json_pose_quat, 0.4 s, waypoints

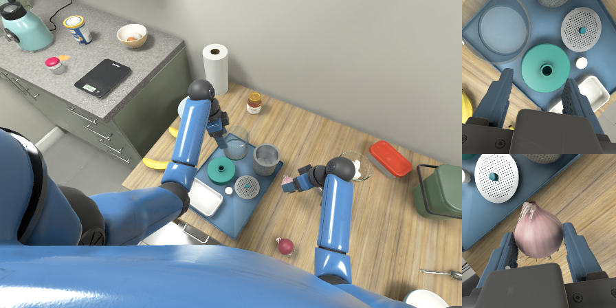R 454 -119 137, 6 40 -91, 68 -69 -26, 56. L 537 168 215, -1 -27 -96, -95 -31 9, 60. Base. Camera 94 17 917, 48 13 -87, 26 -97 0
{"right": {"position": [0.454, -0.119, 0.137], "rotation": [0.181, -0.913, -0.352, -0.102], "gripper": 0.056}, "left": {"position": [0.537, 0.168, 0.215], "rotation": [0.112, 0.806, -0.577, 0.074], "gripper": 0.060}, "base": [0.000, 0.000, 0.000]}

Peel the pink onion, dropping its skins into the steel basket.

{"right": {"position": [0.476, -0.101, 0.182], "rotation": [0.225, -0.865, -0.392, -0.220], "gripper": 0.016}, "left": {"position": [0.552, 0.122, 0.217], "rotation": [0.128, 0.730, -0.666, 0.084], "gripper": 0.054}}
